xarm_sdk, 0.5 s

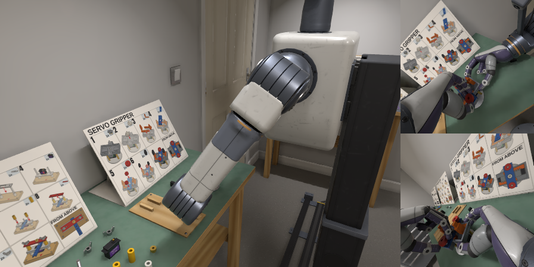R 367 -38 52, -36 90 -26, 93 37 -1, 47, tips 15 15 124, 24 77 125, 6 77 125, -10 43 56, -22 42 51. L 318 -7 81, 0 0 -100, -100 6 0, 19, tips 15 -29 124, 24 -64 125, 7 -63 125, -10 -40 67, -22 -39 59. Base. Camera -71 757 596, 48 -78 -39, -86 -52 -1
right.set_servo_cartesian([366.9, -37.6, 51.9, -178.4, -75.0, 110.3])
right.set_gripper_position(416)
right.move_thumb(15.5, 15.3, 124.2)
right.move_index(24.1, 77.5, 125.2)
right.move_middle(6.4, 77.1, 124.6)
right.move_ring(-9.8, 43.2, 56.4)
right.move_little(-21.8, 42.1, 51.3)
left.set_servo_cartesian([317.8, -7.0, 80.5, -180.0, 0.2, -93.7])
left.set_gripper_position(170)
left.move_thumb(15.0, -29.3, 124.0)
left.move_index(23.6, -63.9, 125.1)
left.move_middle(6.6, -63.0, 125.2)
left.move_ring(-10.0, -40.2, 66.5)
left.move_little(-21.7, -39.3, 59.2)
base.move(0.0, 0.0, 0.0)

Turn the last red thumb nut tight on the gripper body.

right.set_servo_cartesian([366.9, -37.5, 52.1, -178.6, -75.0, 110.5])
right.set_gripper_position(284)
right.move_thumb(17.0, 30.3, 122.2)
right.move_index(23.2, 69.6, 124.2)
right.move_middle(6.5, 70.6, 123.0)
right.move_ring(-9.9, 42.6, 56.3)
right.move_little(-21.4, 42.2, 51.4)
left.set_servo_cartesian([317.2, -7.1, 80.0, -180.4, 0.2, -140.1])
left.set_gripper_position(11)
left.move_thumb(15.5, -39.2, 121.0)
left.move_index(22.8, -60.2, 124.3)
left.move_middle(6.4, -57.3, 123.2)
left.move_ring(-10.0, -40.2, 62.4)
left.move_little(-20.7, -39.3, 56.2)
base.move(-0.1, -0.1, 0.0)
